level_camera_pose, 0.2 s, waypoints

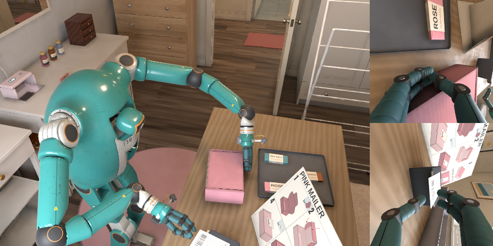R -8 974 623, 81 33 -49, 28 -94 -18, 22, tips 0 -20 145, 12 19 147, -12 19 147. L 245 1007 958, 0 81 -59, -27 -56 -78, 0, tips 0 4 145, 12 -4 146, -12 -6 146. Base. Camera 1061, -1 62 78, 100 2 0
R498743406581533451528406482022t500500500i500500500m500500500 L561752489500581441473444422000t500500500i500500500m500500500 B500500500

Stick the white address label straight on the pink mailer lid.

R504746403583526451523404486021i500499500 L562752489501581441473444422000t500498499i500502499m500501500
